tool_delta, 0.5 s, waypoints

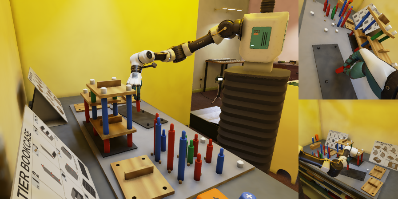R -61 322 1079, 3 100 1, -13 1 -99, 1, tips 16 37 124, 23 53 125, 6 54 125, -10 43 56, -22 41 51. Base. Camera 450, 0 30 96, 100 -1 0

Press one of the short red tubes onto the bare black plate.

R422375505500498513499t501515495i498492497m500492496r500500500l501499501 B500500500
